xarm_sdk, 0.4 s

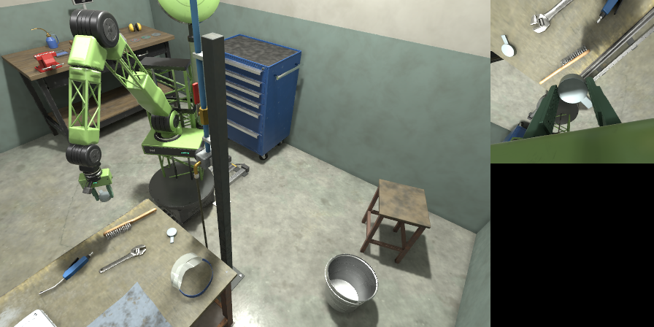R 687 -58 845, 0 0 -100, 41 -91 0, 47. Base. Camera 1406 623 1744, -75 -7 -66, -11 99 1
arm.set_servo_cartesian([687.4, -58.4, 844.5, 179.9, -0.2, 24.1])
arm.set_gripper_position(382)
base.move(0.0, 0.0, 0.0)

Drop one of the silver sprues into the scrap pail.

arm.set_servo_cartesian([593.3, -57.3, 877.2, 180.1, 0.1, 24.1])
arm.set_gripper_position(270)
base.move(-0.2, 0.2, 0.0)
